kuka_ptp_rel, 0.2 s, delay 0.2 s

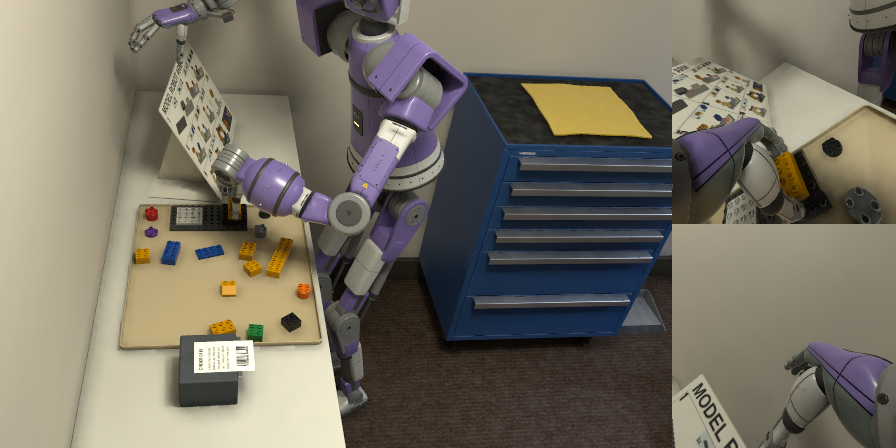R joints 1 113 18 132 47 -46 79, 476 -274 1207, 39 0 -92, 92 0 39, 96, tips 15 -12 123, 21 106 124, 4 106 125, -13 107 122. L joints 51 23 -48 97 74 -85 -58, 375 0 909, 0 1 -100, 33 95 0, 72, tips 15 -3 124, 24 -90 125, 7 -90 125, -10 -40 64. Torso joints 508. Base. Camera 905 1318 1990, -42 -66 -62, -88 46 11

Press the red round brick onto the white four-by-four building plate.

L: PTP_REL {A1 1.04, A2 -0.46, A3 0.54, A4 0.16, A5 -0.05, A6 -0.42, A7 2.10}
L: GRIP(71.3)
L: SET_ring({ring_x 0.0, ring_y 0.2, ring_z 1.4})
